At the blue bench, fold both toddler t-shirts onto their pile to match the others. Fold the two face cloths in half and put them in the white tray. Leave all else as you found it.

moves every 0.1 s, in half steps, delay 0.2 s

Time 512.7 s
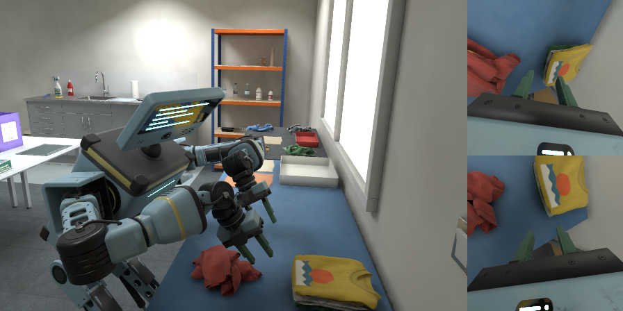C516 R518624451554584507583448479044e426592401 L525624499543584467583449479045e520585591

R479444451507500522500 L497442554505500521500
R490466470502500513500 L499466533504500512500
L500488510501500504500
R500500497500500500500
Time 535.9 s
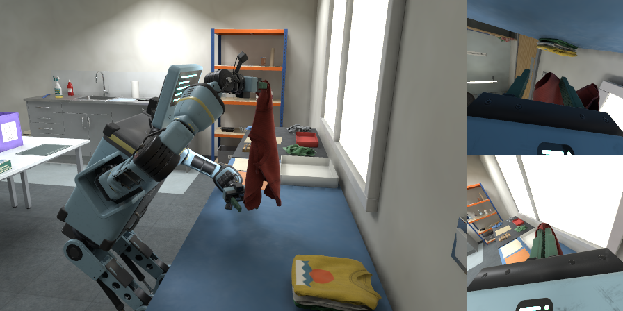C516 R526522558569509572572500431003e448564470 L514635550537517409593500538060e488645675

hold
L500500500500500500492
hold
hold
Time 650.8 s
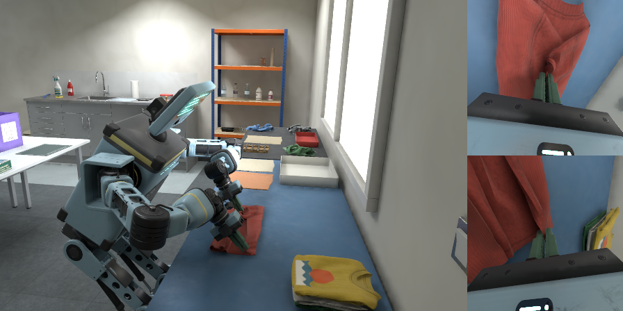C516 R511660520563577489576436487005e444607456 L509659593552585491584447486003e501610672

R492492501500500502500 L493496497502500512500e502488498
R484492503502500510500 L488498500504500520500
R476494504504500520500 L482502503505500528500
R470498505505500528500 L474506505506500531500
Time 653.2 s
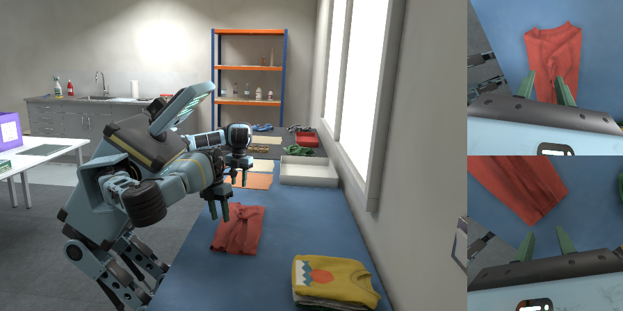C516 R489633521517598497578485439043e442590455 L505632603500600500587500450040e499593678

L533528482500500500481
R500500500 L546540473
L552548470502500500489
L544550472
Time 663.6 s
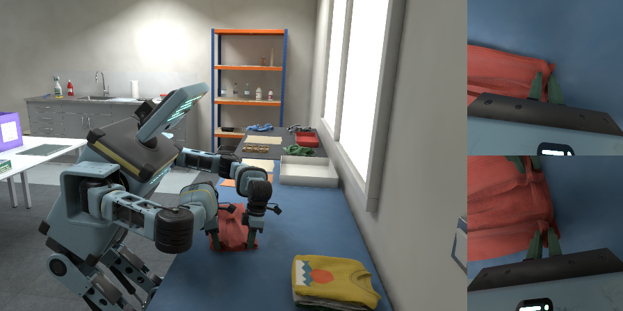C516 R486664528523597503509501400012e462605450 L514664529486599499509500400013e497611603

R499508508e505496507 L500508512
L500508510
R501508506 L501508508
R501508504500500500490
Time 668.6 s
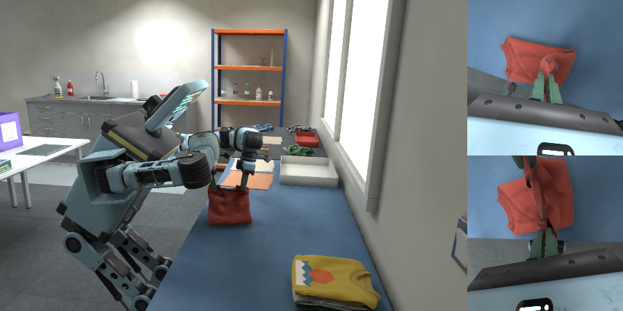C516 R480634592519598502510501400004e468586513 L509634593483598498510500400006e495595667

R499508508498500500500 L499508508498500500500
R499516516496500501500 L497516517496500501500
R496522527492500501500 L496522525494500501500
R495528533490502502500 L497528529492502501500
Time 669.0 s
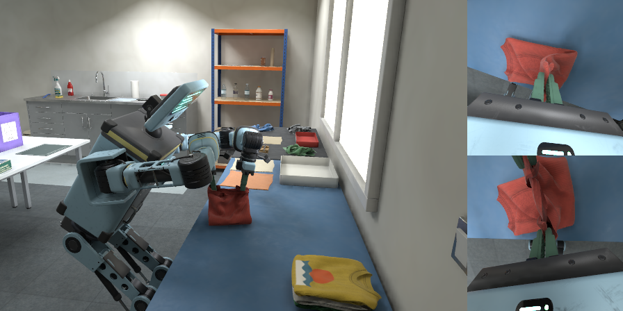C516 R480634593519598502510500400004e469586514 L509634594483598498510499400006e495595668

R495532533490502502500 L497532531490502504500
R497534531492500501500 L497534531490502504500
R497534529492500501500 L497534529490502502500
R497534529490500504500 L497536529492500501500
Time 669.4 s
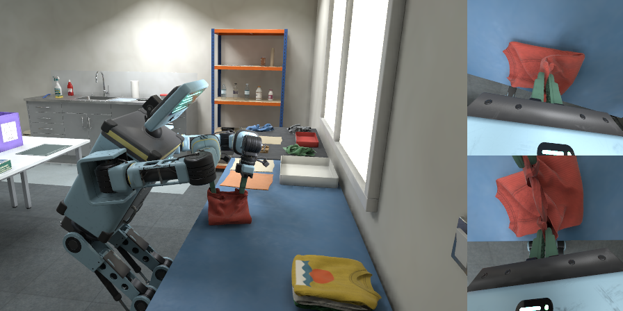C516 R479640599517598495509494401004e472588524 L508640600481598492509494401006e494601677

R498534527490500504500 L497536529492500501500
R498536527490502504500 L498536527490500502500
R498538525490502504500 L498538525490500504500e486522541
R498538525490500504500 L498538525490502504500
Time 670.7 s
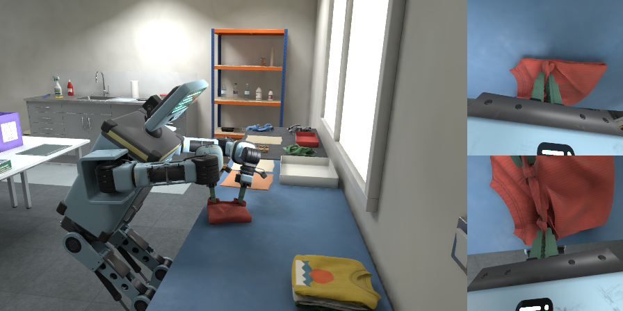C516 R478657611513597480509479403004e475595545 L507657612478595478508479403006e489613695

R498506527512500502500e500504502 L497506531512500500500
R498508527514500502514 L497506529516500501511
R499506516512500500500 L499504518512500502500
R499502508508500501524 L499502508508500501515
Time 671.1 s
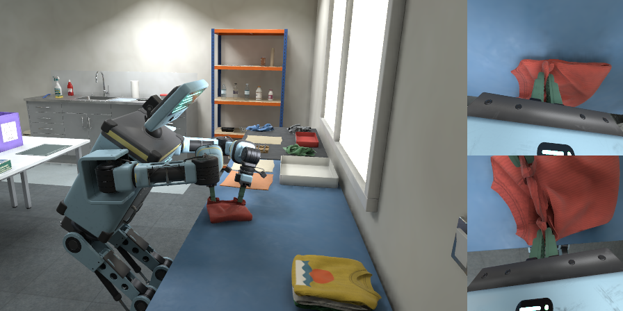C516 R477658615512598486509485402004e475596545 L507657617478596483509484402006e489612697

R499498508508500501500 L499500508510500500500
R500498512512500500500 L500498510512500500500
R499498520516500501500 L499498518514500502500
R498498527519500503500 L496498527517500503500
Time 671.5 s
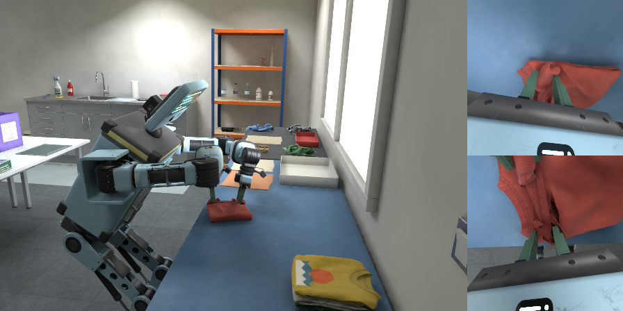C516 R477658618511599494509493401030e475598544 L506658620477597491509493401030e489611695

R497498533518500501500 L497496533518500501500
R498492535516500501500 L498492535518500501500
R497482529514500502500 L497482529514500502500e500478502
R497472519510500500500 L497470521511500502500e502462500
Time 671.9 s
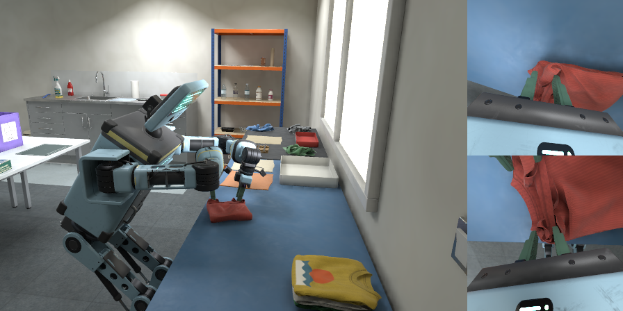C516 R477658624510599507509506401030e475601542 L506657625476597503509506401030e490609695

R499456508 L499456508e500444502
R500444498502500500504 L499446496502500500504e500446498
R501440480498500498500 L503440479496500499500e504462485
R504446461493500495505 L504444461492500499500e506474477
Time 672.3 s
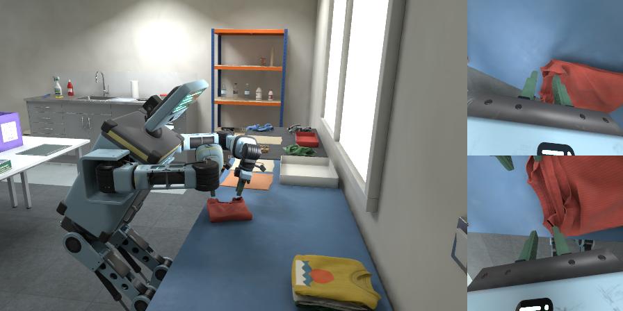C516 R476651628509599514509513401030e475599542 L506651630475596511509514401030e490601695

R505456442489500496500 L504456441489500498500e510482464
R506468426487500496500 L506468426489500496500e514486449
R507484416487500494500 L507486416487500494500e513492445
R506498412487500494500 L508496412487500494500
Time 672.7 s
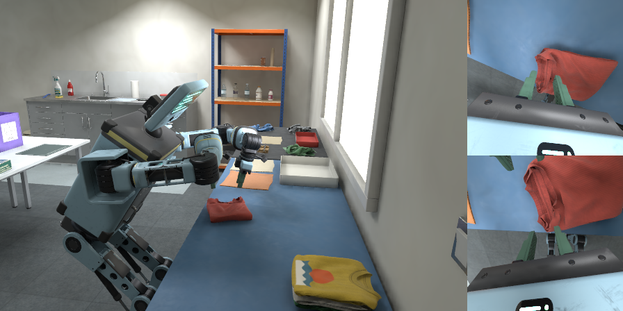C516 R477639620512599510509509401036e474592537 L506639622476597506509508401034e491595690

R506510412491500495500 L508510412493500495500
R508522412497500496500 L508522412497500496500
R507528418499500496500 L507528418
R505532430499502496500 L507532430500500498500
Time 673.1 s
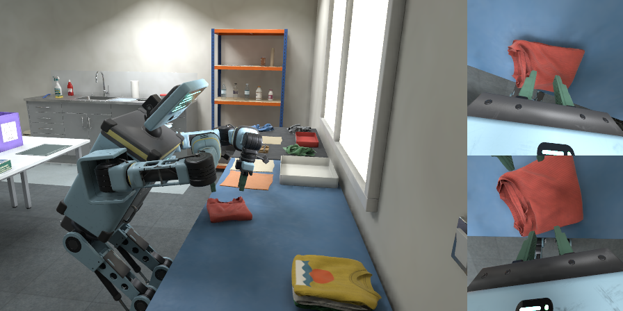C516 R478638601516599502509500400036e472589522 L508638603480598499509501400034e494594676

R503528447e479512447 L506530448e500506449
R504522463 L504522463
R501512482 L501512482
hold
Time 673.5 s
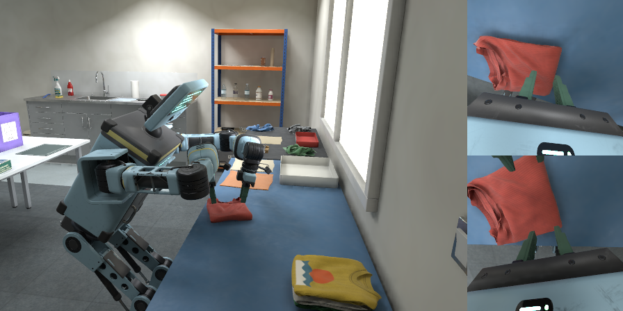C516 R480645586519598502508500400036e467594507 L509645587481598499509500400034e495597661

hold
hold
R505512493500496500500 L504510497500498498503
R508524485500492498500 L508524497500494498500
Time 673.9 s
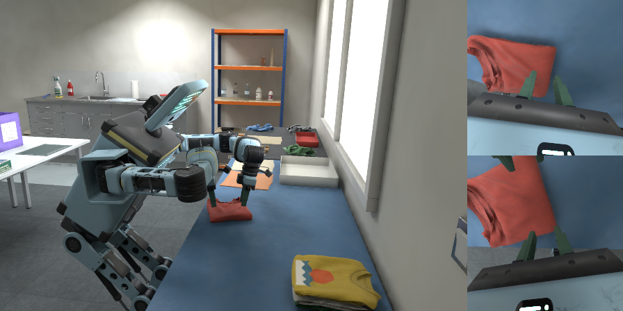C516 R480646583519598502508500400036e466594504 L509646585481598498509500400034e495597659

R509534480500490498500 L510536496500490498500
R509538482500490498500 L512540498500490498500
R506538489500492498500 L508538499500492498500
R503534495 L502534500502494500500
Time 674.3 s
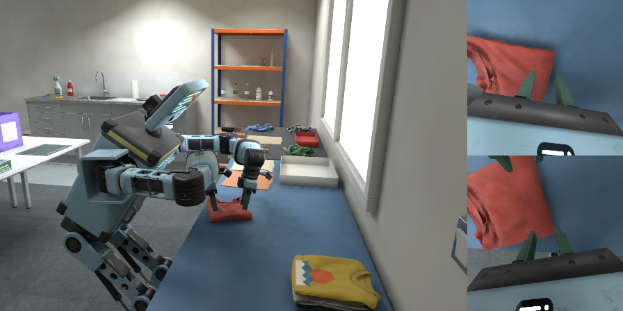C516 R481651581520598503513500401036e465597502 L511651584482598497513500401037e495600659

R502532498500498500500 L500530500
R500530500 L500530500500500500500
R500526500 L500526500
R500522500 L500522500
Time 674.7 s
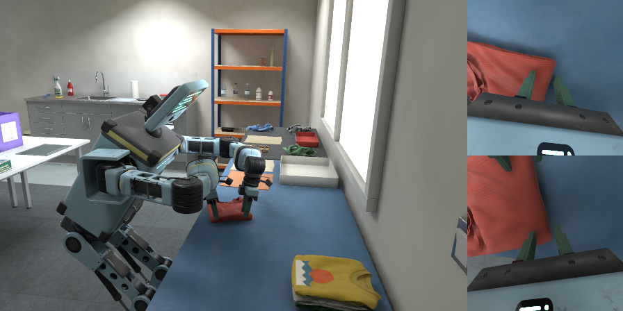C516 R482658579520598503517500401036e464602500 L512658584483598497518500402037e495604658

R500516500 L500516500
R500510500 L500512500
Le500498502
Re500498498
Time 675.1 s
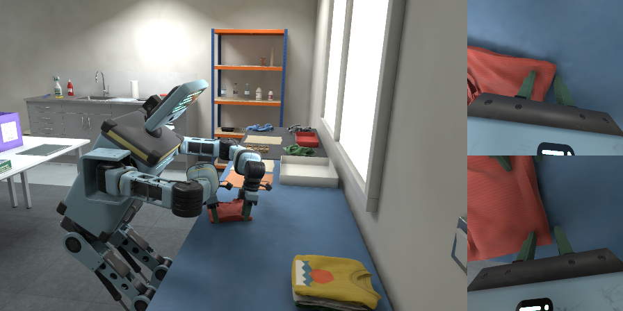C516 R482663579521598504517500402036e464605500 L512663584483598497517500402037e495607658

R500508498
hold
R500508500498500500497 L500510502498500500496
hold
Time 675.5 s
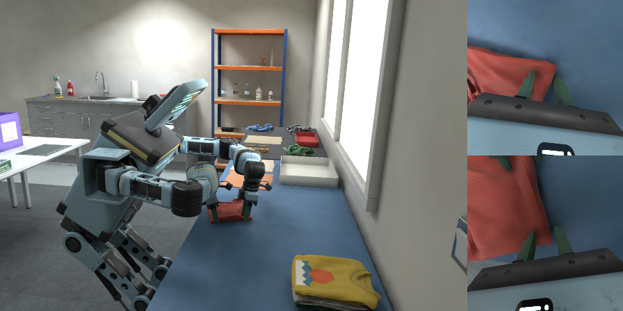C516 R482663579521598504517500402036e464605500 L512663584483599498517501402037e495605658

R500508500498500500495 L500508502500500500494
R500508502 L501508504
R498508502498500502492 L501510504498500500492
R499508504 L499508506
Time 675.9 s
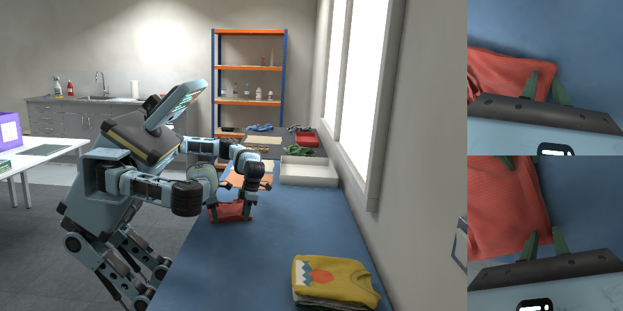C516 R482663580521598504517500402028e464605500 L512663585483599498518501402028e495605659

R499508504498500500496 L499508506498500500496
R499508504 L499510506
R499508504498500500493 L499510506500500502493
R499508506 L499508506
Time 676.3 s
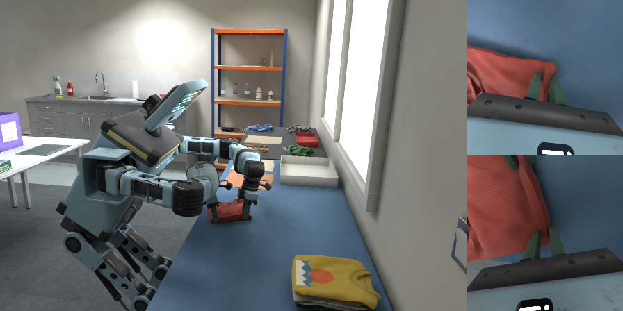C516 R482663581521598504517500402018e464605501 L511663586484599497518500402018e495605660

R499508506500500502494 L499508506500500500494
R499506506500500502494 L500508510500500500494
R499506508 L498508512
R499508508
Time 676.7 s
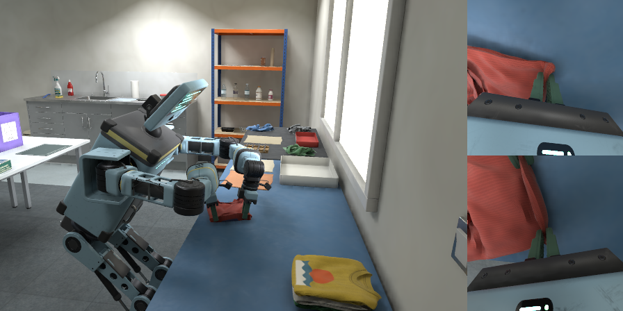C516 R482663582521598504517500402007e465605502 L511663587483599497518500402009e495606661

R499508506 L499508506
hold
L501508504
hold
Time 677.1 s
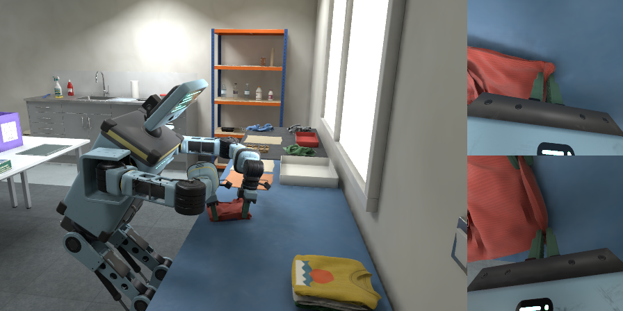C516 R482663583521598504517500401007e466605503 L511663588483599496518499402008e495606663

hold
R498504502 L501506504
R499492504 L501494504
R501478506 L501478506
R503458508 L501460508
R502444510e505464507 L501446508
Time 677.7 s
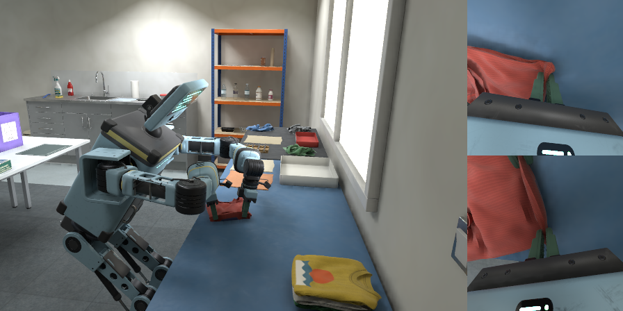C516 R481662583520598504517500402006e466605504 L511662588483599497518500402008e495605663

R502440510e504458510 L503440508e501466504
R501440508 L504440510
R503440506498496498500 L506438509498498500500
R505444503496494499500 L508444509496496499500
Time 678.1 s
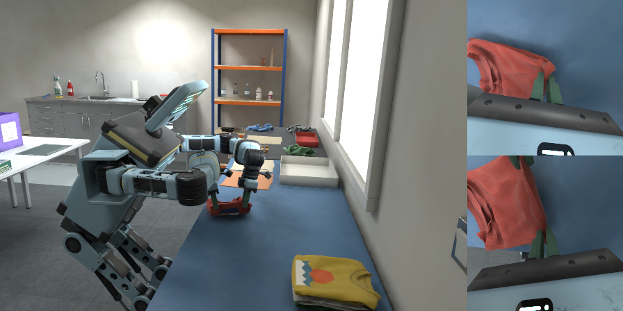C516 R482649586520598504517500401006e467598505 L512649590483599497518500402008e495600665

R510440500494494499500 L511442508494492499500
R514440500492492499500 L515440508492492499500
R520440499489490498500 L520440509491492497500e496470515
R522442498489490498500 L520442509491490497500e497470517
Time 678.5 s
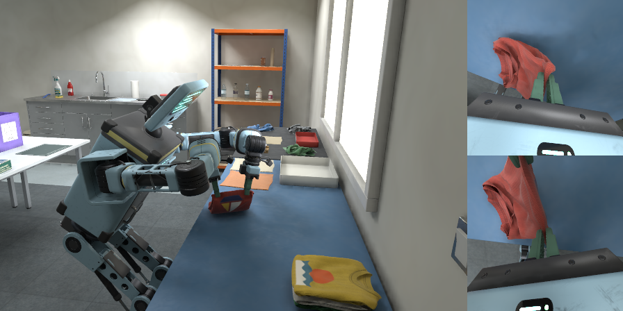C516 R484636586521598501521496402006e467590508 L514636592484598492522496402008e495594667

R524444496491490497500 L519444507489490498500e496474511
R526448496491490497500e494462513 L521448507489490498500
R525450494489488496500e490452512 L521450505489488496500
R525450492487484494500e485446510 L521450503487484494500
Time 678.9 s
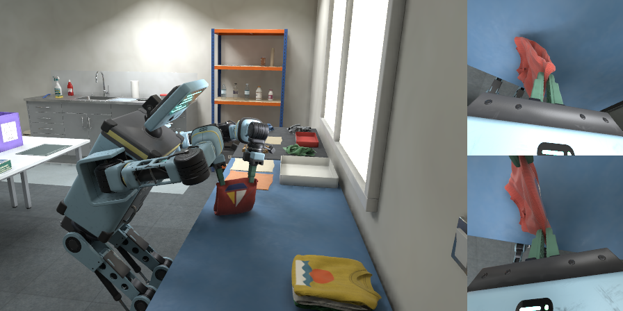C516 R488625586523597496528490405006e467582511 L517625594487598485528489404008e494588671

R526452488485482492500e485454508 L521452503485482492500
R528452485485480492500e489468506 L523454502485480492500
R529454481484478490500e490476502 L523454502485478492500
R531456479484478490500e490478502 L523456502484478490500
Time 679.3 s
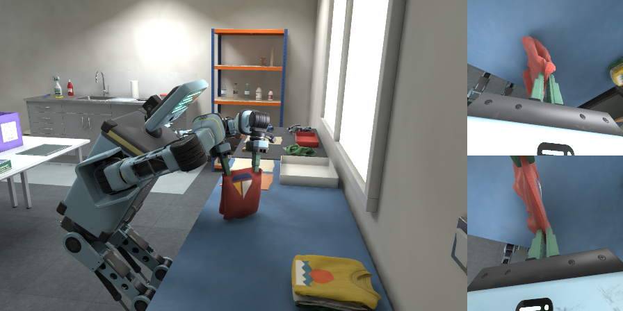C516 R495613583529595489539478411006e464572513 L523613595494596473539477411008e493584674

R533460476484480490500e489482496 L520458501482478491500
R533460476484480490500e489482498 L520460501483480493500
R533464478484478490500e489484494 L520464501485480492500
R533468478484478490500 L518468499484478490500
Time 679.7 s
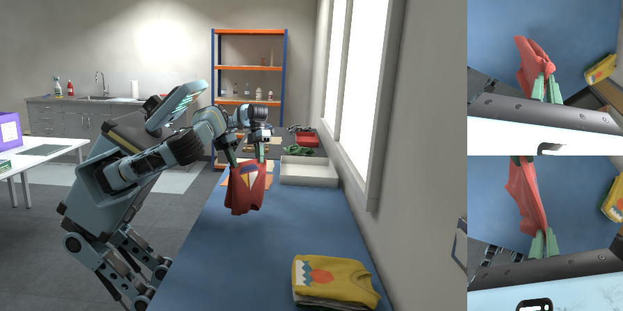C516 R502604578538591483551464422006e462567514 L527603595506592461551464422008e491581679

R531472481486478490500 L516472499486478490500
R532474483488478490500 L514476500488478490500
R532476485490478487500 L514478498490476487500
R532478487492476487500 L514478500492476487500
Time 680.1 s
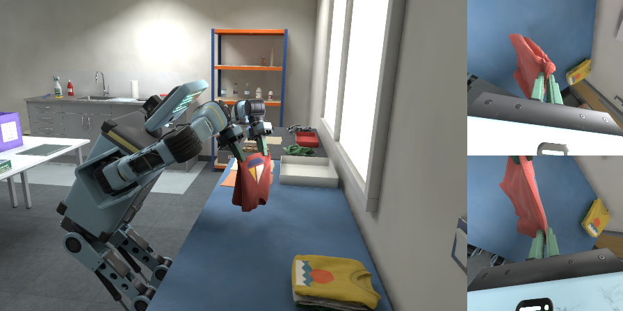C516 R509597574548586481560453436006e460564512 L531597595519587453560452436008e490580684

R532480487494476487500 L514478500492478487500
R532480487494476487500 L514478500492476487500
R532480487494476487500 L512480500492476487500
R532480487494476487500 L512480500492476487500
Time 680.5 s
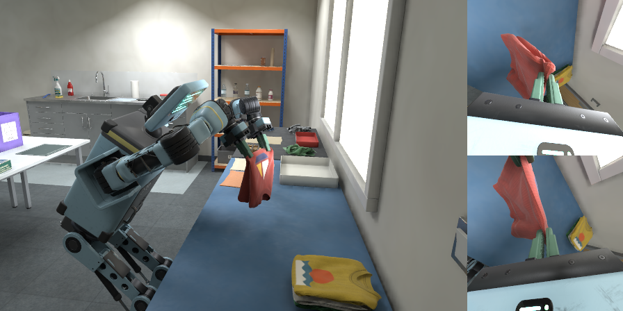C516 R517592571558580486566443450006e458564508 L534592594535581453565442450007e489578686

R533482489492476487500 L510482500494476489500e492482503
R533484489492476487500 L510484500494476489500e492480501
R533488489494476487500 L510486500492476487500
R533488489494476487500 L509488503492476487500
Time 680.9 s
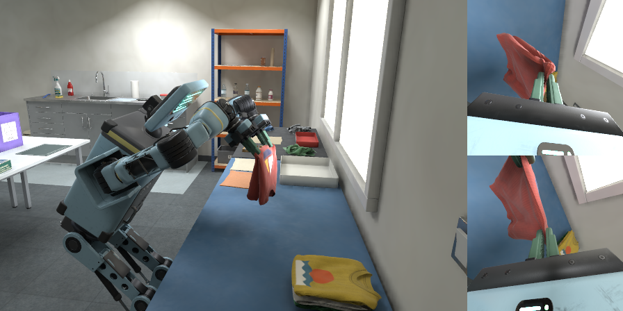C516 R524588569568573493568434466006e456566504 L537588595551574456567434466007e487575687

R533490489492476487500 L509490503492476487500
R531492489494478487500 L507490503494478489500
R523496492494482489500 L504494501494482491500
R515498493497488492500 L502496502495488493500
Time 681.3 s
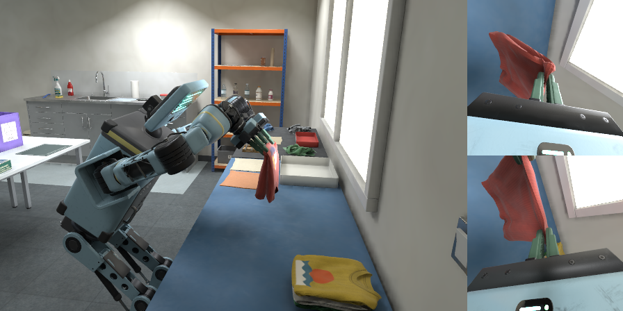C516 R531585566575566503566427482006e455569499 L539585595565566463565426482007e487572687

R508498499497494496500 L500500502497494496500
hold
R500500500500500500500 L500500502
hold
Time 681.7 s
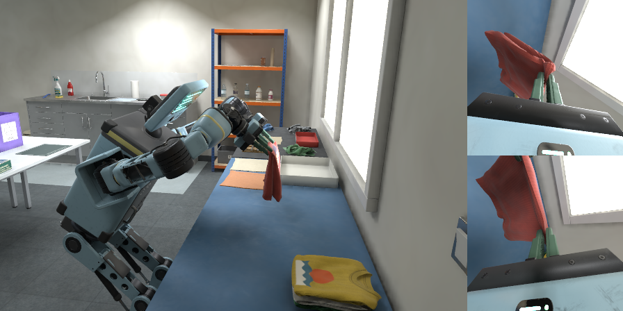C516 R534585565577563507563423489006e455572496 L539585595570562466563423489007e486572687

hold
hold
hold
hold
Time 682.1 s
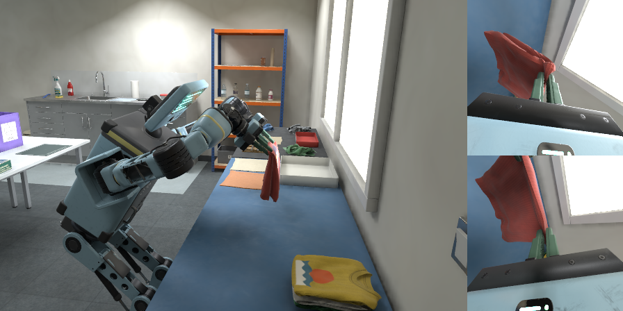C516 R534585566577563508563423489006e455572496 L539585595570563466563423489007e486572687

hold
hold
hold
hold
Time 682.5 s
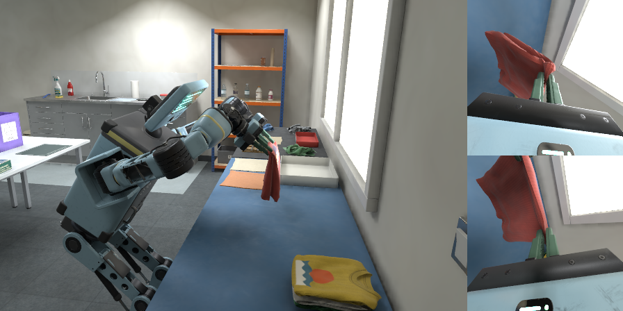C516 R534585566577563508563423489006e455572496 L539585595570563466563423489007e486572687

hold
hold
hold
hold
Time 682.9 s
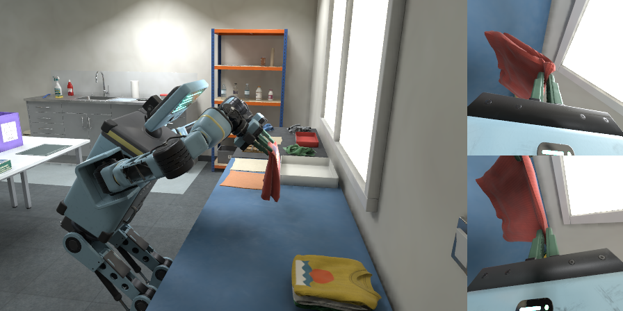C516 R534585566577563508563423489006e455572496 L539585595570563466563423489007e486572687

B500499500
B502497498
B504492496
B507487493
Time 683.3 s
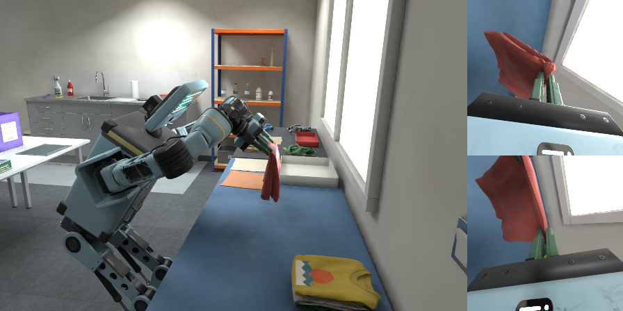C516 R534585565577563507563423489006e455572496 L539585595570563466563423489007e486572686

B509482491
R501500496 B511478488
B513474486
B515471484
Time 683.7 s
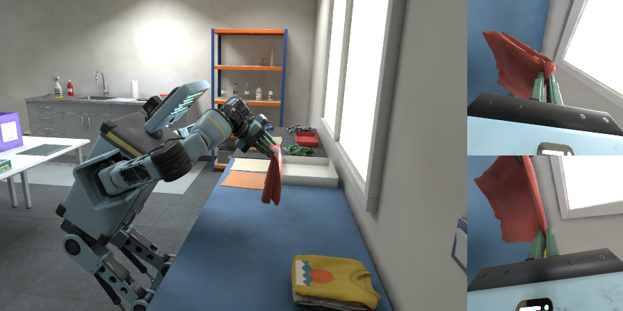C516 R535585557578563506563423488006e454572489 L541585587570563465563423488007e490572679

B516468483
B517466482
B518464481
B518463480
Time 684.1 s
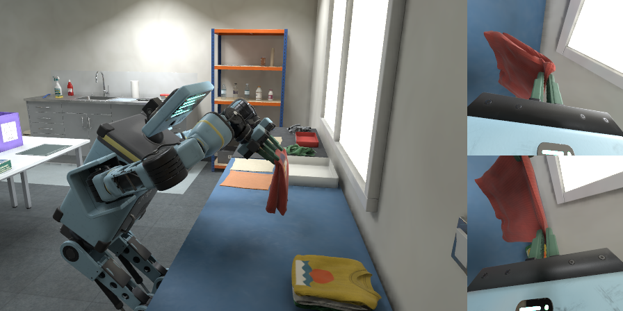C516 R537585536578563502562423485006e453572472 L544585565568563461562423485007e497572660

B518463480
B518464481
B517466482
B516468483
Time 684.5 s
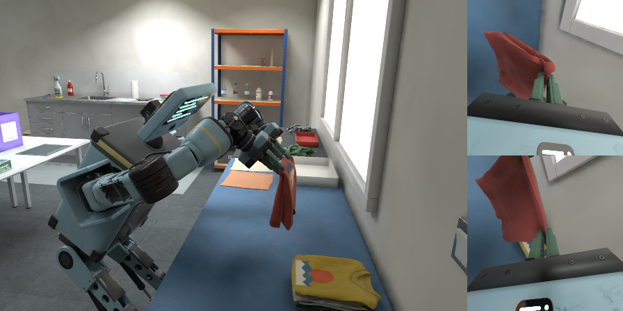C516 R537585506578563497561423480006e450572451 L546585535565563457561423481007e505572636

B515471484
B513474486
B511477488
B509482490
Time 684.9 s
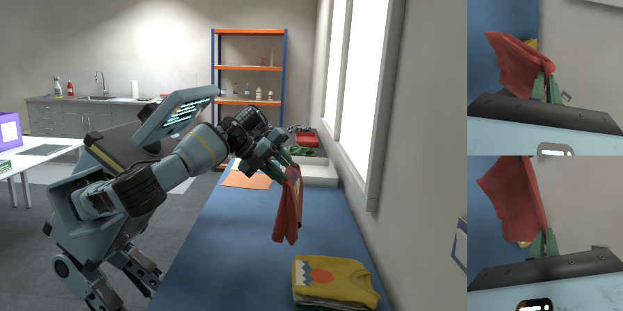C516 R537585486577563494560423478006e446572432 L547585514563563454560423478007e511572614

B507487493
B505492495
B502496498
hold
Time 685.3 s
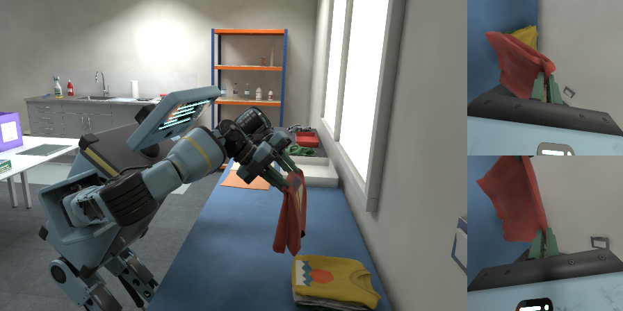C516 R535585471577563491560423476006e443572421 L547585499562563452559423476007e514572601

hold
hold
hold
hold
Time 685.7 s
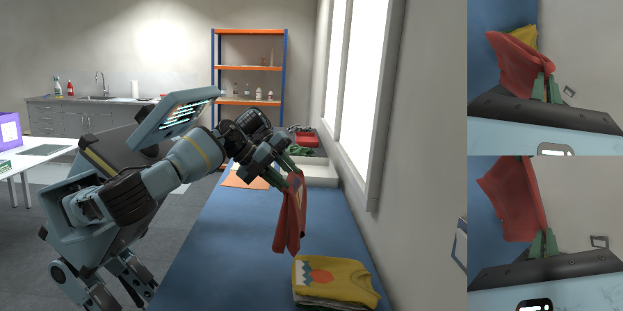C516 R535585471577563491559423476006e443572420 L546585499561563452559423476007e514572599

hold
hold
R500500500 L500500500
hold
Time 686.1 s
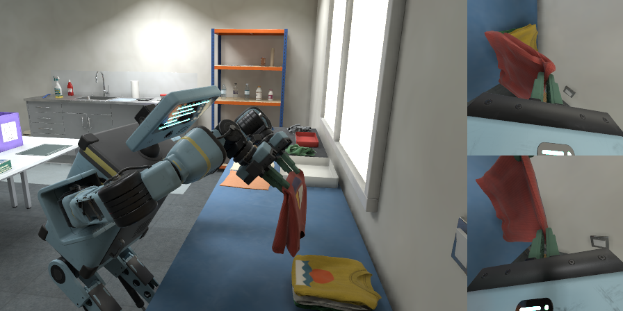C516 R535585471577563491560423476006e443572420 L546585499561563452559423476007e515572599

hold
hold
hold
hold
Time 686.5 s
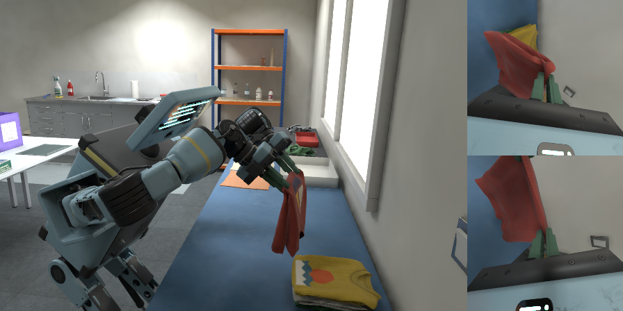C516 R535585471577563491560423476006e443572420 L547585499561563452559423476007e515572599

hold
hold
hold
R512500493499498498500 L510500494499498498500
R526500483499496496500 L521498487499496496500
